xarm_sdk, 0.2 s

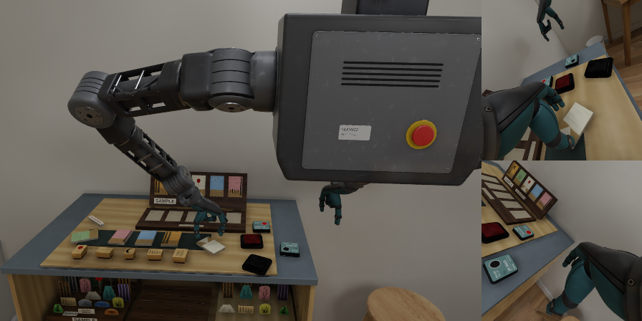R 393 -60 123, -1 0 -100, 94 34 -1, 53, tips 15 0 124, 15 93 125, 6 44 74, -10 40 66. L 351 338 60, 1 5 -100, -43 90 4, 62, tips 15 -9 124, 24 -85 125, 6 -86 125, -10 -40 66. Base. Camera -620 209 652, 95 3 -33, 4 -100 2
right.set_servo_cartesian([393.4, -60.1, 122.6, -179.4, -0.4, 109.6])
right.set_gripper_position(471)
right.move_thumb(15.2, 0.2, 124.5)
right.move_index(15.2, 93.3, 125.3)
right.move_middle(6.3, 43.6, 74.5)
right.move_ring(-10.0, 40.5, 66.4)
left.set_servo_cartesian([351.1, 338.3, 59.6, 177.6, 1.7, -154.5])
left.set_gripper_position(545)
left.move_thumb(15.0, -8.9, 124.2)
left.move_index(23.6, -85.3, 125.3)
left.move_middle(6.0, -85.5, 125.1)
left.move_ring(-10.3, -40.4, 66.3)
base.move(0.0, 0.0, 0.0)

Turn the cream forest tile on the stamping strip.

right.set_servo_cartesian([393.7, -60.1, 122.7, -179.4, -0.4, 109.6])
right.set_gripper_position(472)
right.move_thumb(15.1, -0.1, 124.5)
right.move_middle(6.3, 44.4, 74.3)
right.move_ring(-10.0, 40.6, 66.4)
left.set_servo_cartesian([351.3, 339.4, 58.4, 177.7, 2.3, -147.6])
left.set_gripper_position(549)
left.move_thumb(15.1, -8.6, 124.2)
left.move_index(23.6, -85.2, 125.3)
left.move_middle(6.0, -85.7, 125.1)
left.move_ring(-10.3, -39.7, 65.9)
base.move(-0.1, 0.0, 0.0)
